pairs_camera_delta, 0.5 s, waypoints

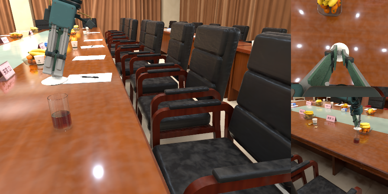R -308 -99 723, -29 92 27, -25 -35 90, 19. Camera 1172, -2 -93 -36

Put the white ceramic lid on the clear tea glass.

position x=+0 y=+43 z=+15 rotation rx=-0.1 ry=+0.1 rz=+0.2 grip=-19
